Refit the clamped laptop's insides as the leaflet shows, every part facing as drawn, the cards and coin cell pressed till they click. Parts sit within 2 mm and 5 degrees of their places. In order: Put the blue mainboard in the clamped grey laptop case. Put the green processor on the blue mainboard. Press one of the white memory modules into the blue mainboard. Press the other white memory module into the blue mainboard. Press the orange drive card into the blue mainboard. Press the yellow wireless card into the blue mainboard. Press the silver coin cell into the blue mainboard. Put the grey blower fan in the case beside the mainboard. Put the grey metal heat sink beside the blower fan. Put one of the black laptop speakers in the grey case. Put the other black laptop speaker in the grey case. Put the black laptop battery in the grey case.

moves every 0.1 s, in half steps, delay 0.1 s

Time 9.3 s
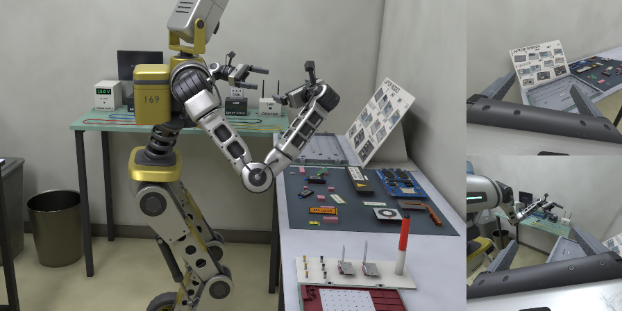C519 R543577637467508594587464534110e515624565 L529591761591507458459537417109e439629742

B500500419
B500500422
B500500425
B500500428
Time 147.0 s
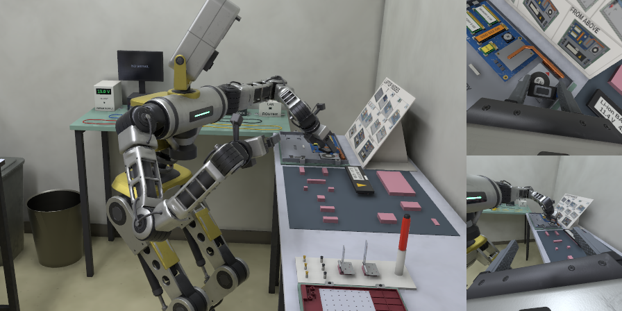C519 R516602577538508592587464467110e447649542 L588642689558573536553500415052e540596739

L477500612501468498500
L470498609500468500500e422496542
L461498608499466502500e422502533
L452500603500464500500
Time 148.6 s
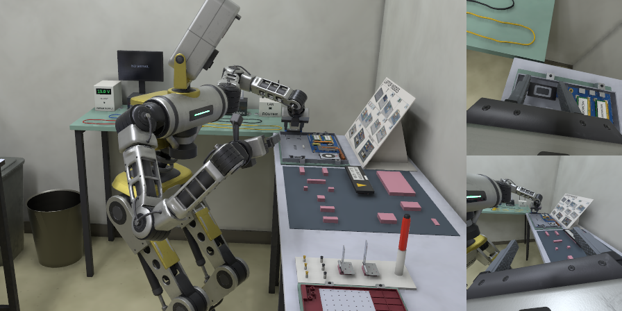C519 R516602577538508592587464467110e447648542 L563645764504573569600501494052e497589756

L501512503
hold
L500502500
hold
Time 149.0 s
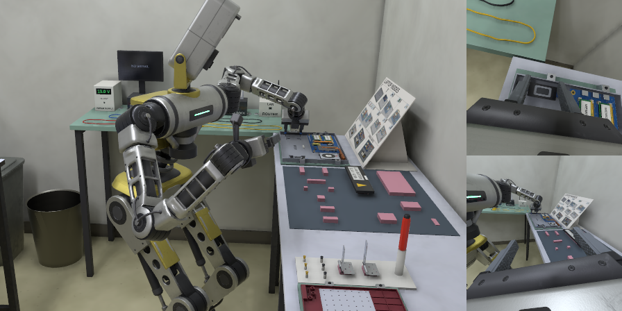C519 R516602577538508592587464467110e447648542 L563647765504573568600500495052e498589756

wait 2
L500508500496498499500
L500514500492498502500
L500514500
L500510500
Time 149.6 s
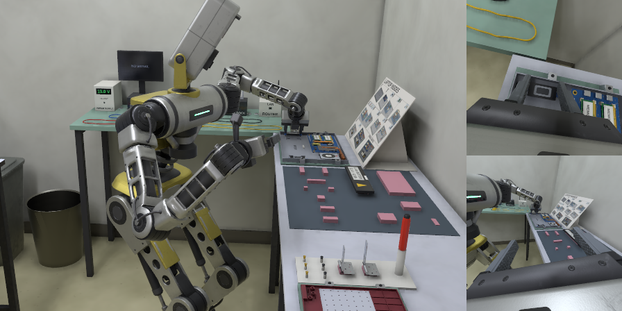C519 R516602577538508592587464467110e447648542 L563649765503575566600501495052e497590756

L500510500
L500508500
L500506500
hold
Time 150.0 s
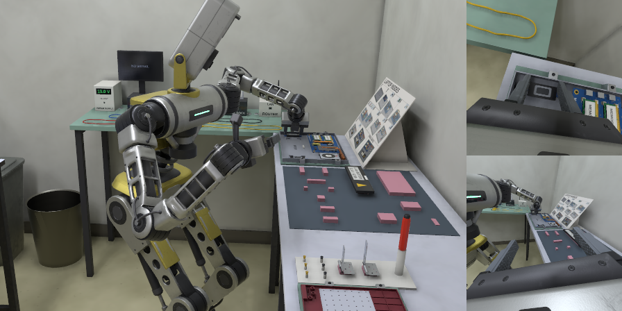C519 R516602577538508592587464467110e447648542 L563650765503575566600501495052e498590756

hold
L500504500
L500502500497500501510e492508502
hold
L502500501
L500490500500500500500
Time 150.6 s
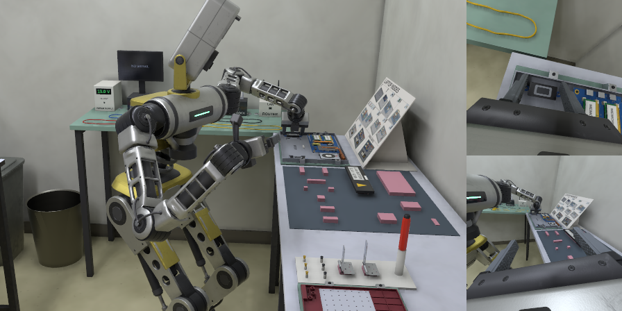C519 R516602577538508592587464467110e447649542 L563650765503576565600501495062e497591756

L500480500
L501468496500504500500
L503464488502510501500
L508474469503520499500
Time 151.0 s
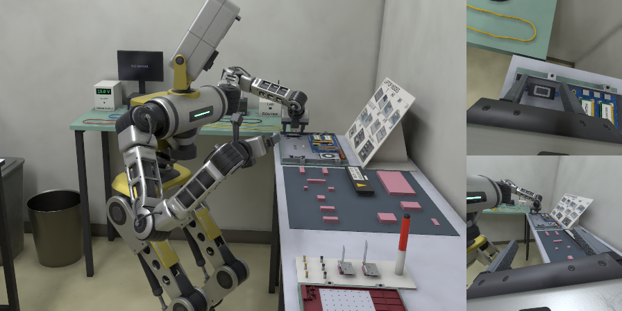C519 R516602577538508592587464467110e447649542 L563646765503576565600501494062e496590756

L513488454501530498500
L518496447500536500500
L518498447502538501500
L517500444503538499500e497502501
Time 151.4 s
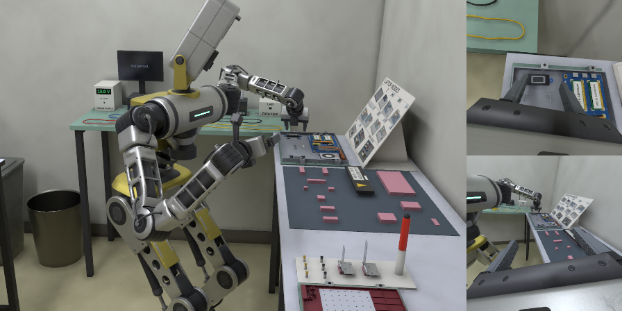C519 R516602577538508592587464467110e447649542 L566643756517575564597500474062e495589756

L519500445501536498500
L527500448501536498500
L533500452501538498500
L538500456501538498500
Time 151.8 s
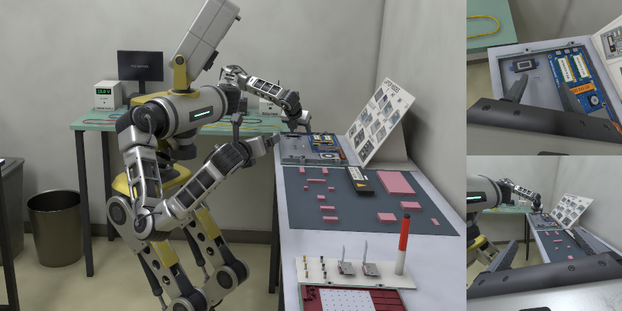C519 R516602577538508592587464467110e447649542 L570642744534574558586501449062e496589756

L542498458501538498500
L543498456501538498500
L541498455501538498500e512508500
L538498453501538498500
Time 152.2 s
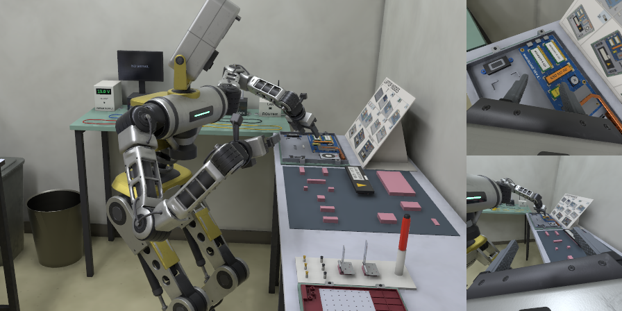C519 R516602577538508592587464467110e447649542 L579642735550573547568500427062e498588756

L534498451501538498500
L531500449501538498500
L528498446500538500500
L523498446498536499500
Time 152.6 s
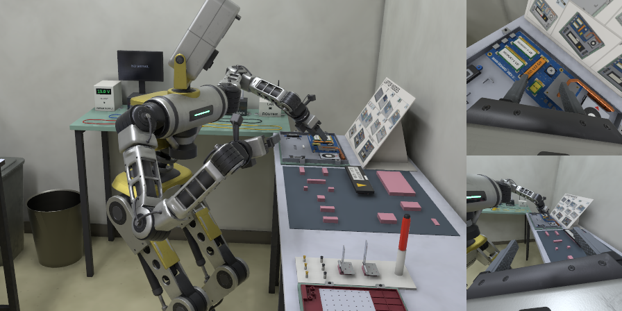C519 R516602577538508592587464467110e447649542 L587642724562572531545501410062e501589756

L522498445499536497500
L517498444499538497500
L515498443501538498500
L510498440501538498500
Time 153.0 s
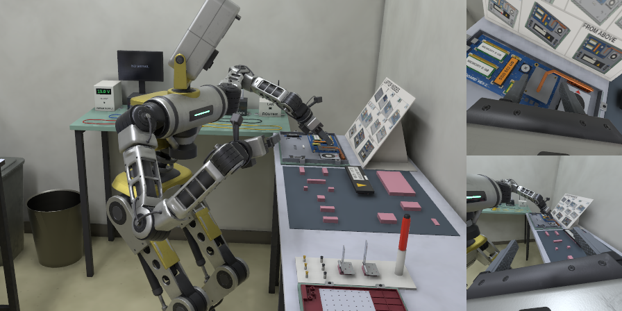C519 R516602577538508592587464467110e447649542 L591642714568571515522500402062e503589755

L507498438499538497500
L504498438498538499500
L502498439498538499500
L498498437499538497500e514504497
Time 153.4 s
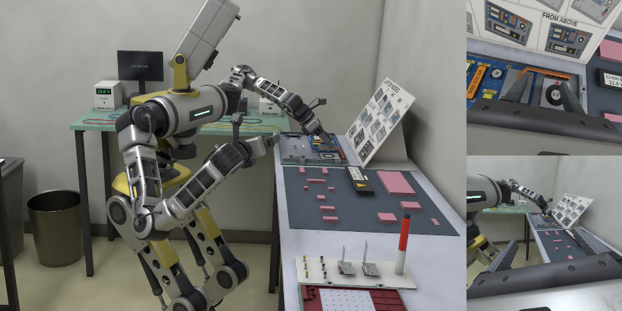C519 R516602577538508592587464467110e447649542 L593641701571570496494500400062e506588755

L494498436499538497500e514506497
L489498436498536499500
L488498435498536499500
L491498437498538499500
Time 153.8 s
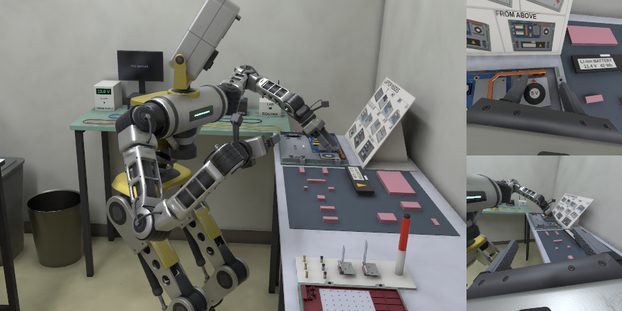C519 R516602577538508592587464467110e447649542 L592641686567569473463500407062e509588754

L499500440498538499500
L507500442498538499500
L513498444499538497500
L517498444499538497500
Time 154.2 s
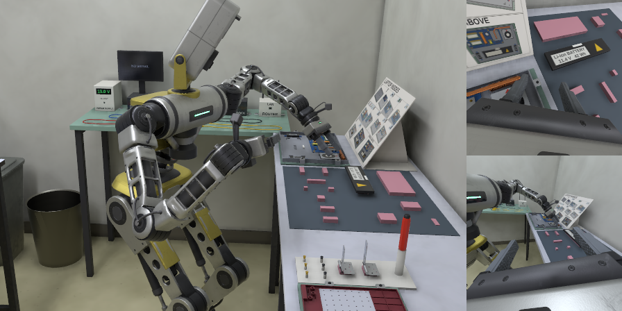C519 R516602577538508592587464467110e447649542 L591640674559568457441499419062e516588752

L517498444498538499500
L517498444498538499500
L516500446498538499500
L514498445498538499500
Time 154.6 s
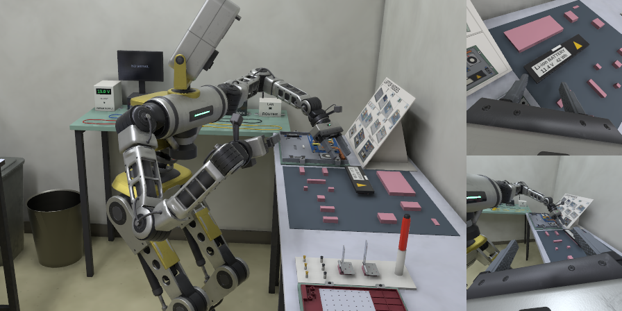C519 R516602577538508592587464467110e447649542 L595640660543567440419499441062e526590748

L515498443498538499500
L517498444498538499500
L516500446498538499500
L517500449501536498500
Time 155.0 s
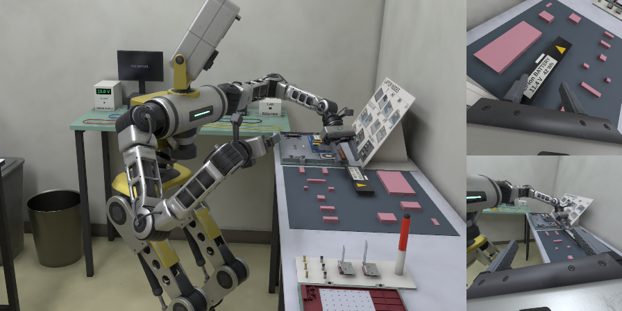C519 R516602577538508592587464467110e447649542 L598640648525566429406499466062e538595741

L516500450499534497500
L512500455498530499500
L511500462497526501500
L511504469500522500500
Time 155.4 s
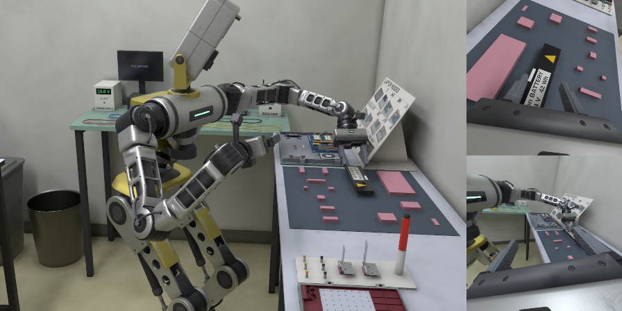C519 R516602577538508592587464467110e447649542 L601640638506566425400500491062e548599731

L509510475500516500500
L505516484500510500500
L501518491500506500500
L501512496
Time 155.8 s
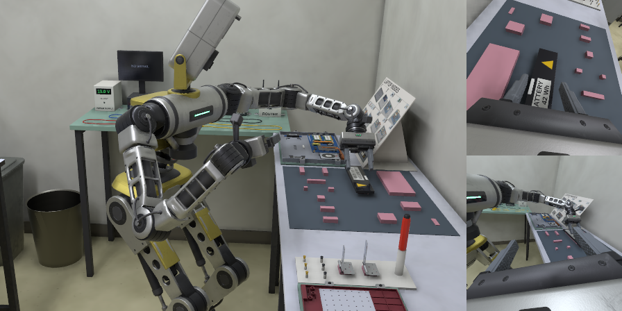C519 R516602577538508592587464467110e447649542 L603642632496565424400499504062e554602724

hold
hold
hold
L499504502
L499506502
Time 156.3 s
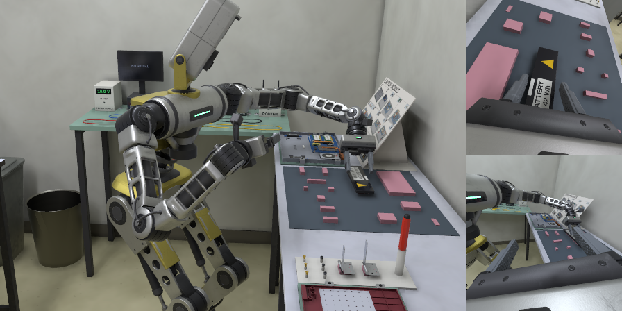C519 R516602577538508592587464467110e447649542 L603643631496565424400499505062e554603723

L500512500
L500514500
L500514500
L500512500
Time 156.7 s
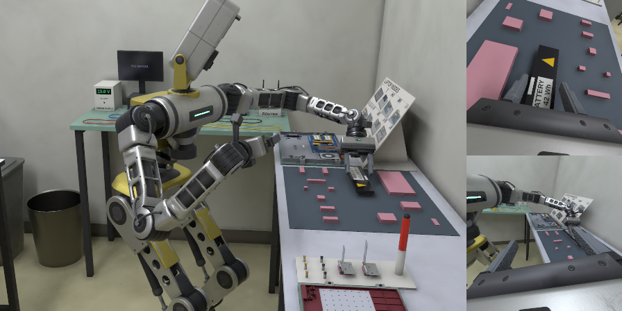C519 R516602577538508592587464467110e447649542 L603645631496565424400499505062e554603724

L500508500
L500504500
hold
L500500500500500500488
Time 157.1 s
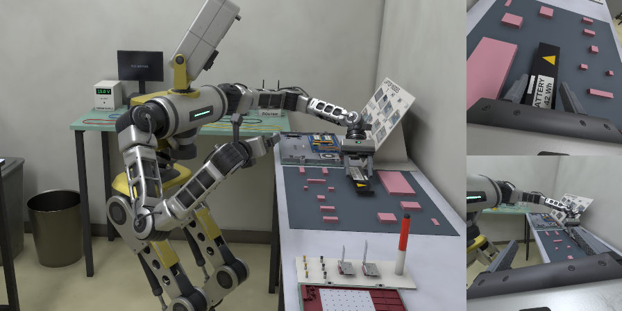C519 R516602577538508592587464467110e447649542 L603647631496565424400499505062e554604723

hold
L500500500
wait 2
L500496500500500500493
L500492500500500500504
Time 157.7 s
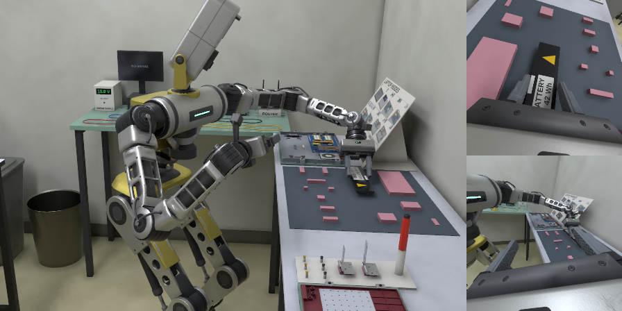C519 R516602577538508592587464467110e447649542 L603647631496565424400499505055e554604723

L500486500
L500482500
L500482500
L500484500
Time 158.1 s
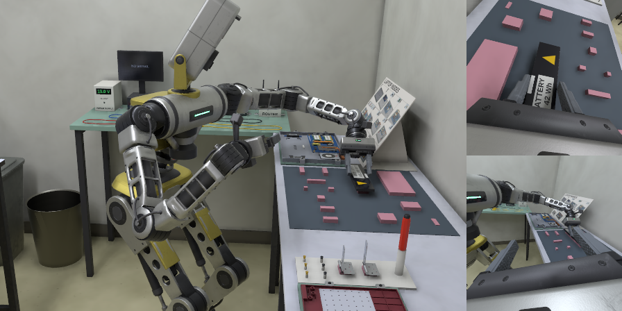C519 R516602577538508592587464467110e447649542 L603645631496565424400499505055e554603724

L500488500
hold
L500498500
hold
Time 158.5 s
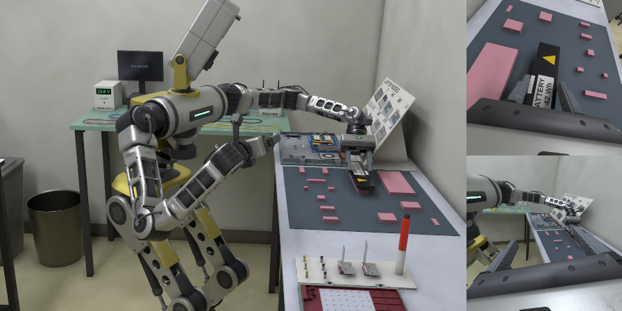C519 R516602577538508592587464467110e447649542 L603643632496565424400499505055e554603724

L498500503
L491498521
L481498540
L469498566
L459498585
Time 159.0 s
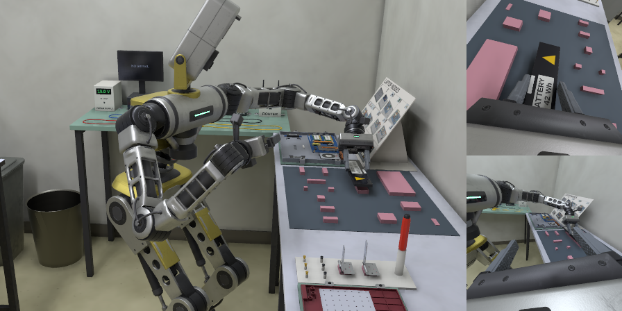C519 R516602577538508592587464467110e447649542 L601643636496565424400500505055e551602727

L456496598
L453498598
L453498598
L452498600e425470549
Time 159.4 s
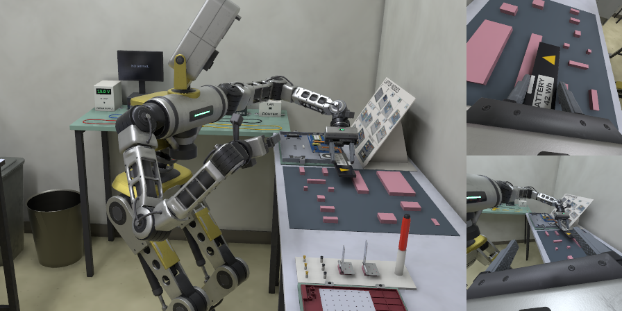C519 R516602577538508592587464467110e447649542 L593642653496565424400500505055e538595741

L452498600
L453498598
L455498599
L453496601
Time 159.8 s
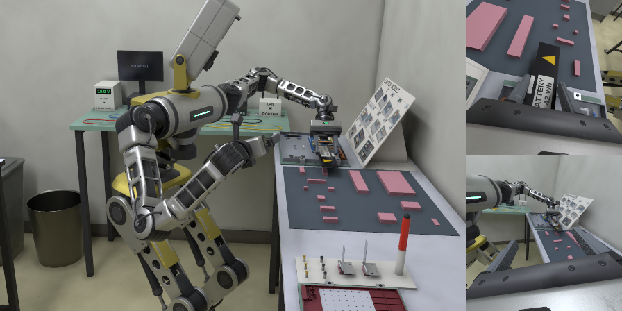C519 R516602577538508592587464467110e447649542 L582642677496565424400500505055e522589750

L453496601
L453498598e434490514
L455500595
L458500590
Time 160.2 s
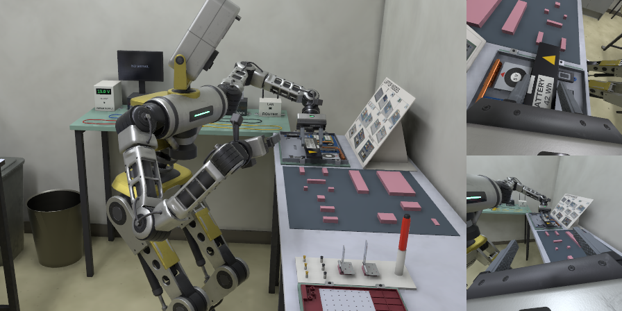C519 R516602577538508592587464467110e447649542 L573641696496565424400500505055e507584754

L462500580500500500500
L467500569
L475510553
L482518538
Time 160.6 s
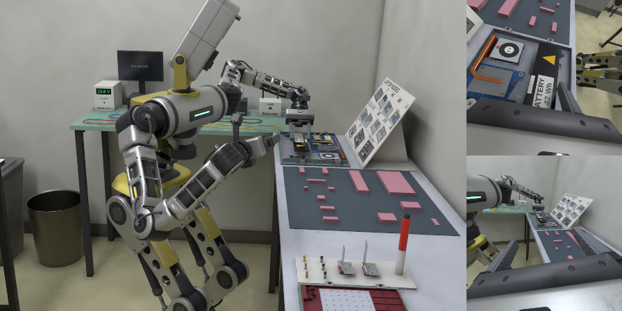C519 R516602577538508592587464467110e447649542 L564641716496565424400500505055e497583755

L490520522
L496518509
L501512503
L500506500
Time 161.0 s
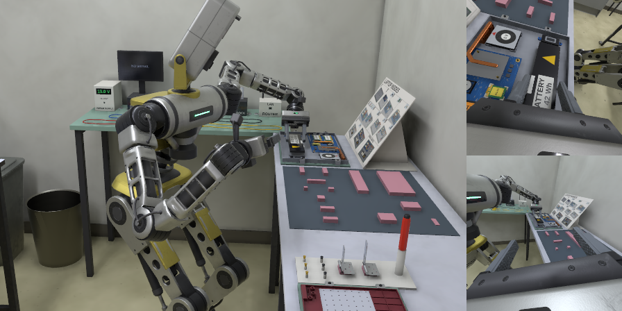C519 R516602577538508592587464467110e447649542 L561645721496565424400500505055e496584755

hold
hold
hold
L500502500
L500504500
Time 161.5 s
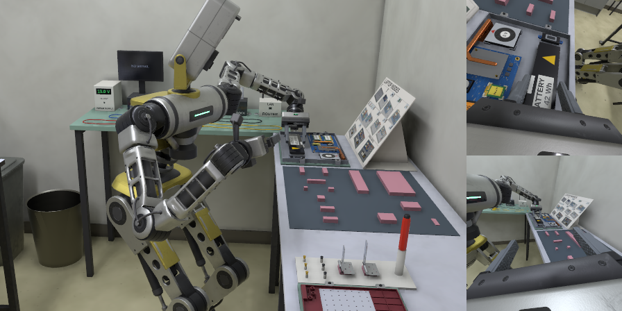C519 R516602577538508592587464467110e447649542 L561646721496565424400500505055e496584755

L500504500
hold
hold
hold
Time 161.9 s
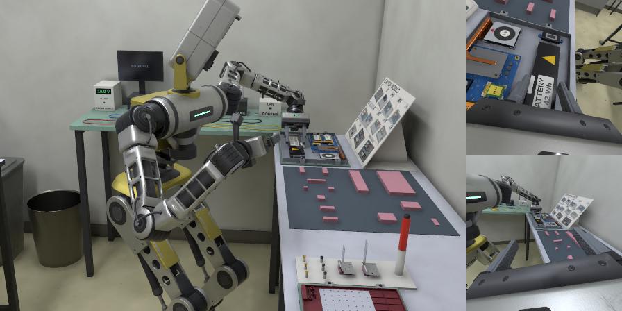C519 R516602577538508592587464467110e447649542 L561647721496565424400500505055e497584756

hold
L501500498
L501504498
L500506500
L499508502
L500508500
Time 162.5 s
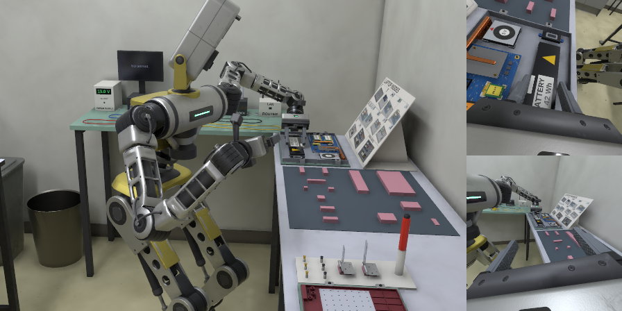C519 R516602577538508592587464467110e447649542 L561648721496565424400500505055e497585756

hold
hold
L500502500
L500502500500500500510
hold
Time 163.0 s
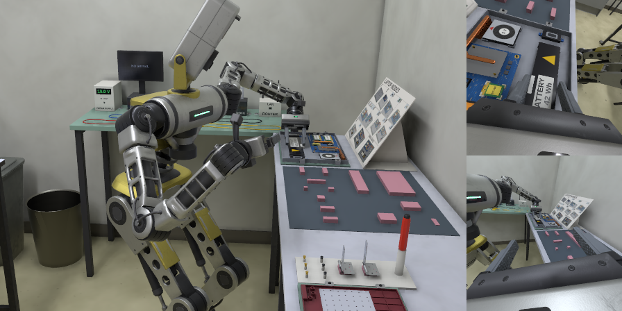C519 R516602577538508592587464467110e447649542 L561648721496565424400500505058e497585756

hold
L500498500
L500490500
L493476500
L480462501500500500505
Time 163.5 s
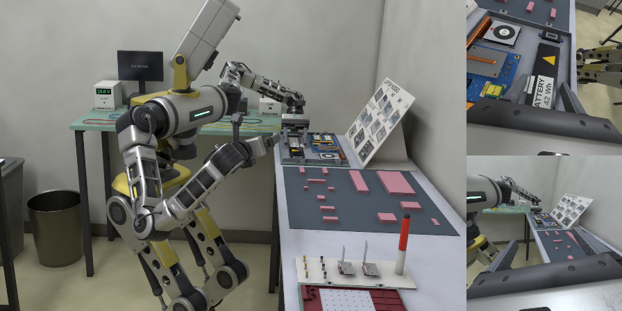C519 R516602577538508592587464467110e447649542 L561648721496565424400500505065e497585756

L457448503
L438438503
L434432502
L438430503
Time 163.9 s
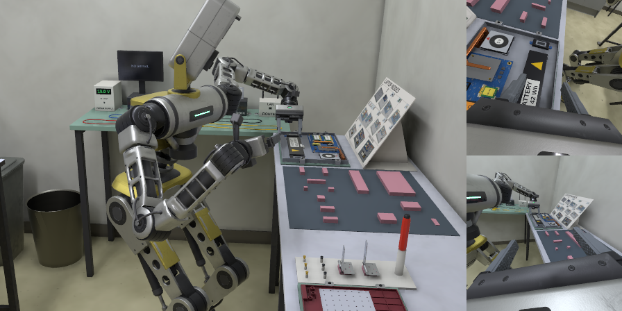C519 R516602577538508592587464467110e447649542 L553637722497565424400500505070e487580754

L446436503
L452446500499502502500e442530493
L465464499e454608508
Re500502500 L477482502e479650510
